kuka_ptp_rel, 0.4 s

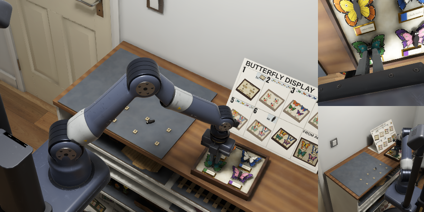R joints 49 49 74 0 57 -54, 403 -395 63, 1 0 -100, 7 -100 0, 10. Torso joints 527. Base. Camera -619 -777 1443, 59 37 -72, 55 -83 3

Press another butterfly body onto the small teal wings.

PTP_REL {A1 0.04, A2 0.18, A3 0.45, A4 0.14, A5 -1.09, A6 0.37}
GRIP(0.0)
